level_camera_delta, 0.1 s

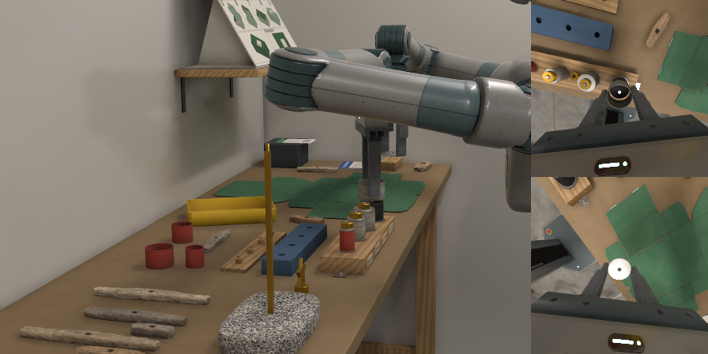R 296 347 2090, 0 100 0, -53 0 85, 52. L 216 387 1842, 1 100 0, -6 0 100, 54. Base. Camera 1290, 0 19 98, 100 2 0

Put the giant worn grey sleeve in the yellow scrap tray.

R500500500500500500490 L500495500500500500499 B500500500
